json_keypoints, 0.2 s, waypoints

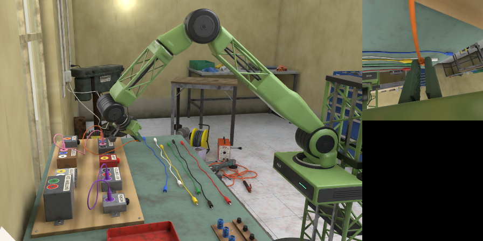R 805 -164 897, -49 -48 -73, 69 -73 2, 10. Base. Camera 882 1216 1374, -18 -95 -27, -98 18 2
{"arm": {"points": [863.9, -106.4, 984.2, 795.1, -153.0, 896.3, 815.9, -175.0, 896.9]}, "base": [0.0, 0.0, 0.000]}

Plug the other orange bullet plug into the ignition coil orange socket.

{"arm": {"points": [904.8, -136.9, 1047.2, 862.4, -165.9, 938.3, 875.6, -180.8, 939.0]}, "base": [0.0, 0.4, 0.000]}
